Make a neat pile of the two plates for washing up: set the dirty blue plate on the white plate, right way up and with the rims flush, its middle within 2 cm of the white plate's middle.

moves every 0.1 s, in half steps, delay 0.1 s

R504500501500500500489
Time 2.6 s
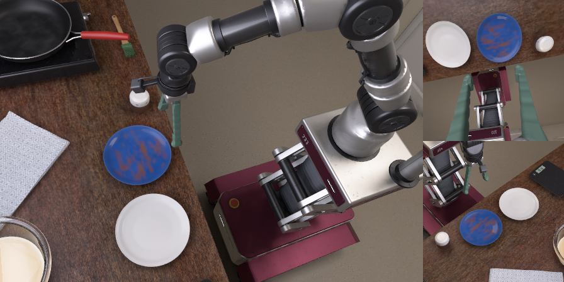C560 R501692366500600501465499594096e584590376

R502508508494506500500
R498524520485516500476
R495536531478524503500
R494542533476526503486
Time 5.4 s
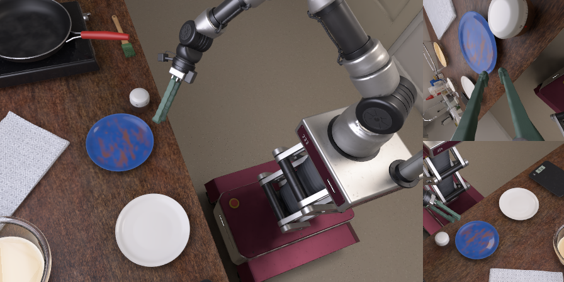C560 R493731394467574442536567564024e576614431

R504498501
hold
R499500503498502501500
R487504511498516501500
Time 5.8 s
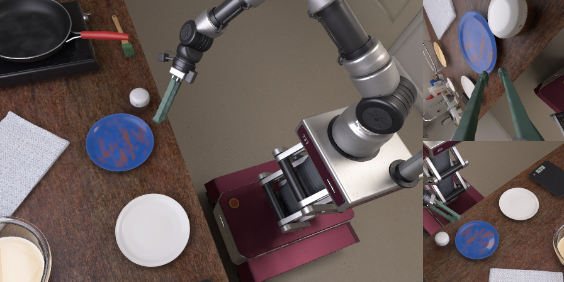C560 R493731394466574441537568564024e576614431

R474510519500530500500
R469512520500536500500
R470514518500534500500
R477520507500522500500
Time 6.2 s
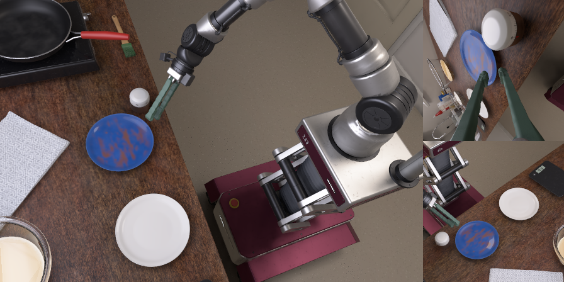C560 R486734398454574451551567553024e577616433

R484524490
R486528481
R484526482501500502500
R486520483
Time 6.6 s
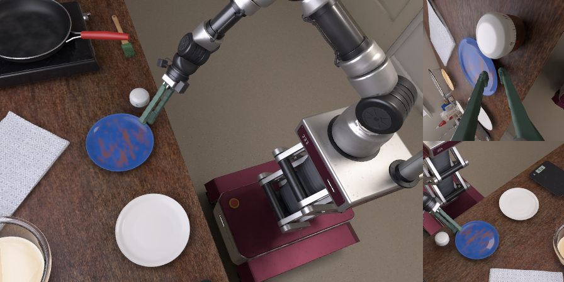C560 R482740395452574452553567552024e573622434

R489512487
R492506488
R494504489500500500476
R498504492
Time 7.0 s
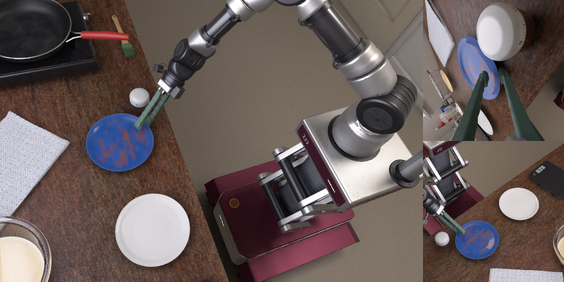C560 R479741393452574453553567552018e571623432

hold
hold
hold
hold
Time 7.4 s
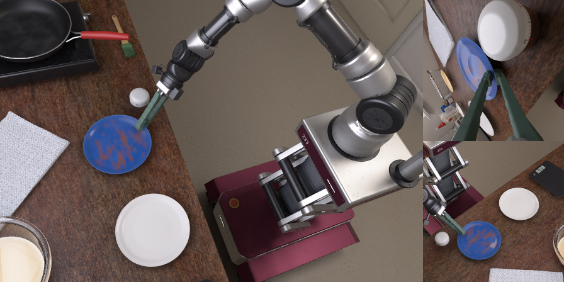C560 R479741392452574452552568552003e570624433

hold
hold
hold
R505500503
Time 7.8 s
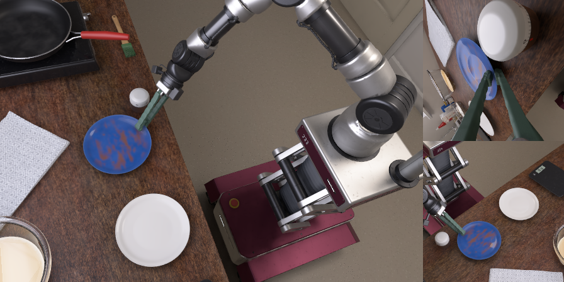C560 R479741392452573452552568551003e570624433

hold
hold
R506496500489500512500
R506488500478500522500
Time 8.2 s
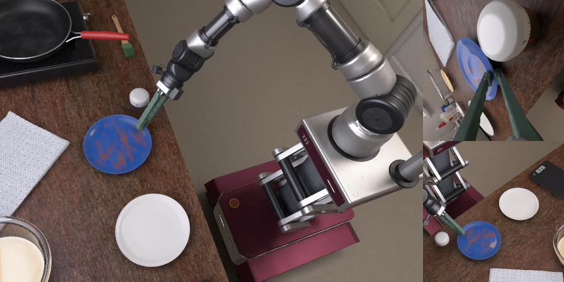C560 R479741392450571451550571550003e572626437

R505480503471500528500
R503472501472500530500
R501468497472500530500
R502468499471500528500
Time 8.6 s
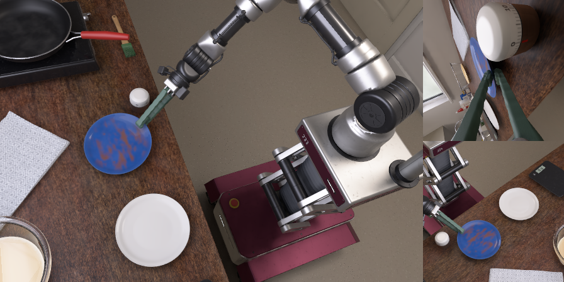C560 R479737392437548439534587534003e584645459

R503468501470500531500
R503470501472500530500
R503480501481500519500
hold
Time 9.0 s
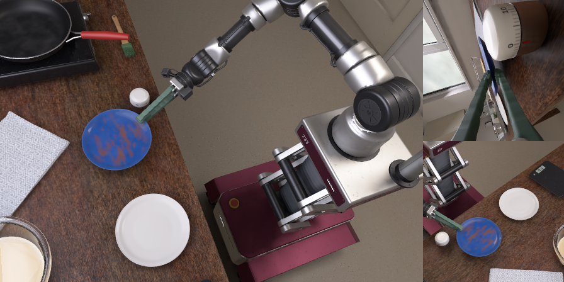C560 R479732392431525432518597518003e591662468

R502492499
R504494501
R506496498497500503500
R512496479495498504500
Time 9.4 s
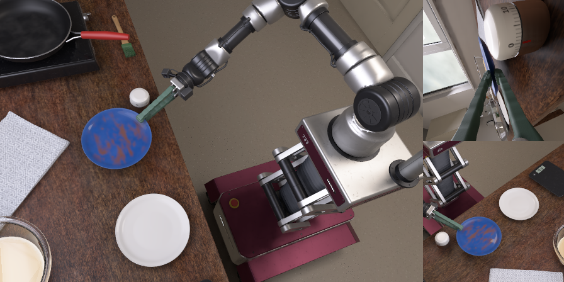C560 R479732392431524432517597517003e592662468

R520496458495494504500
R532496431497490505500
R539496412499488503500
R545496404498486501500
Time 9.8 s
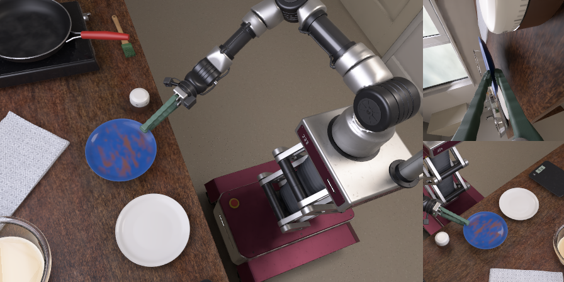C560 R485732378435523428515597517003e591667468

R545496404497486503500
R545498404497486503500
R545498404496486501500
R545496404498488501500
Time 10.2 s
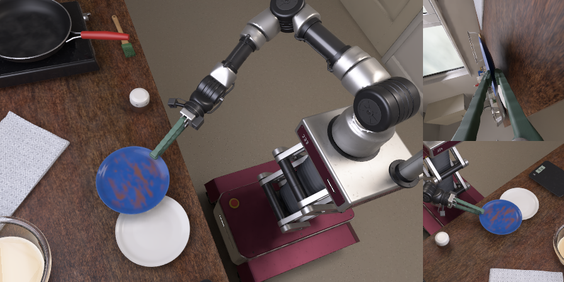C560 R493732357443523421513597518003e589677466

R544496406498488501500
R542498415502488499500
R537500425507490496500e478594457
R529502445512494492500e470560457
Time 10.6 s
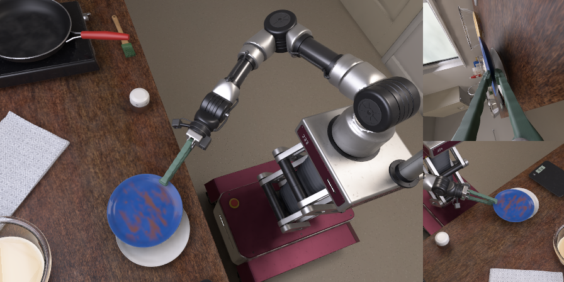C560 R501732338450527418514596524003e590699462

R523504459512494492500e452502463
R517506474513496494500e446468469
R512508484511498494500e452466473
Re464476478
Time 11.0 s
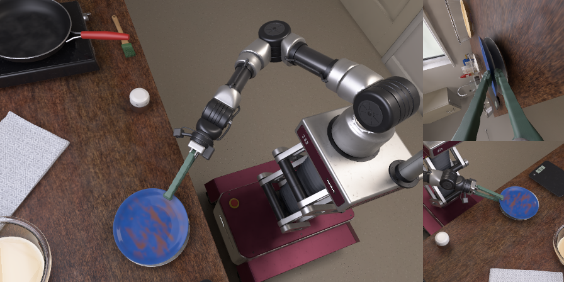C560 R503734332454539420519592534003e585698459

Re473486481
hold
hold
R506500498502500499510
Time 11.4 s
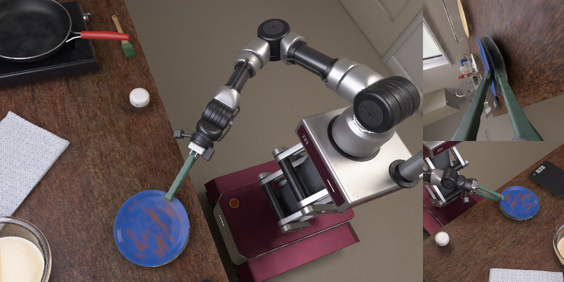C560 R504734332455540420519592535003e585697459

R506498498502500499508
R504498499
hold
R504498501
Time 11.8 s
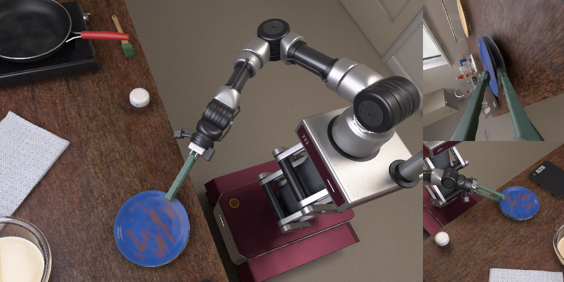C560 R504734332455541421520591535016e584697458

R508498506
R510498512e485486492
R512498513e487488494
R512502513e487488494
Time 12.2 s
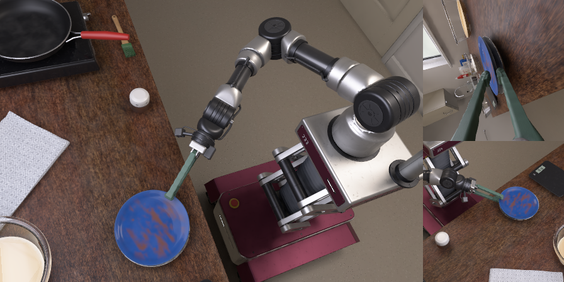C560 R505734334455541421520591535014e586696460

R513508515e487488494
R514510519500500500506e488484495
R520504529e495474504
R525490540500500500534e502456514
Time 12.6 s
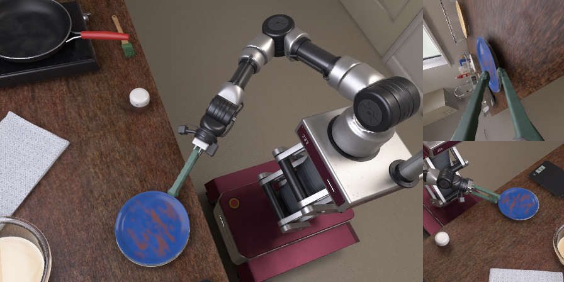C560 R507736338454540421520592535020e590695463

R535466552e507422523
R540442561499498498540e511380528
R538426559499498498536e513378521
R534422552500500500529e523414518
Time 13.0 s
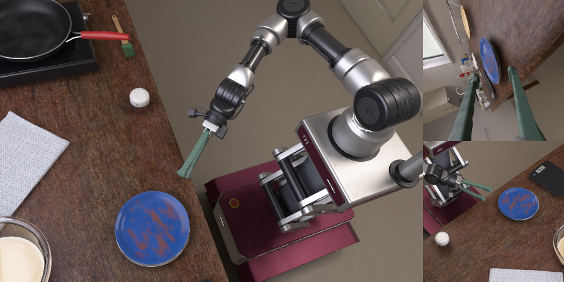C560 R514725351455540420520592535088e599675472

R529432539e523466512
R522448524e513508506
R512470513500498500500
R505492503
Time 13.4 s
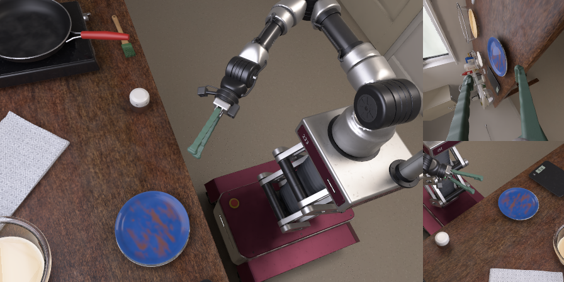C560 R519714357455541421520591536096e608669476

hold
hold
hold
hold
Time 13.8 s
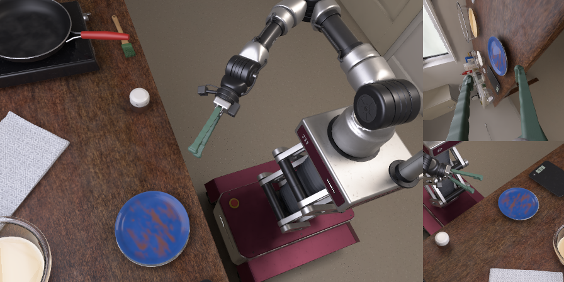C560 R518714357455541420520591536096e607669476

R501498502
R498498501
hold
hold
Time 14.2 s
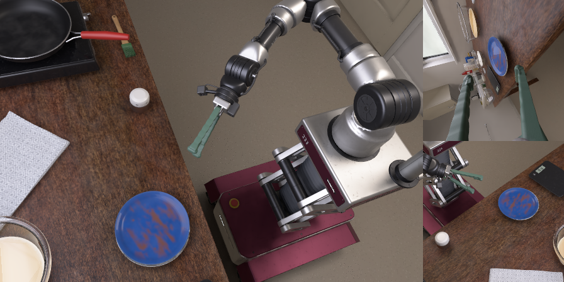C560 R518714357455541420520591536096e607670476

hold
hold
hold
hold
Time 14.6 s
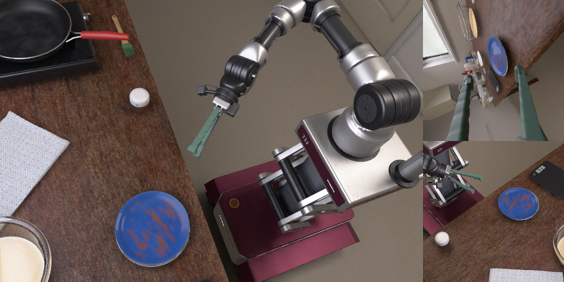C560 R518714357455541420520591536096e607670476

hold
hold
hold
hold
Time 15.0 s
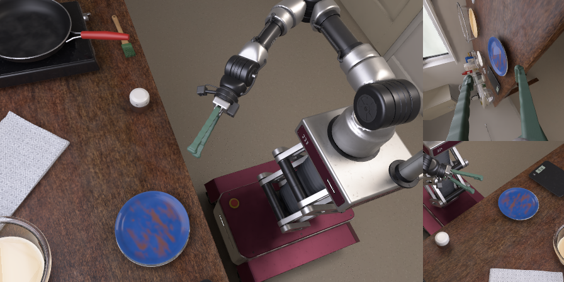C560 R518714357455541420520591536096e607670476

hold
hold
hold
hold
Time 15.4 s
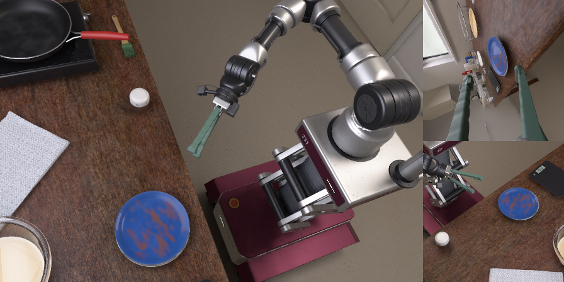C560 R518714357455541420520591536096e607670476

hold
hold
hold
hold
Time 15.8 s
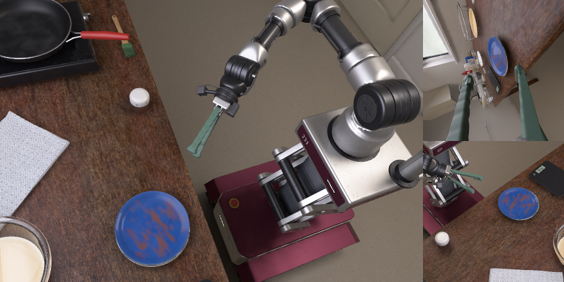C560 R518714357455541420520591536096e607670476

done
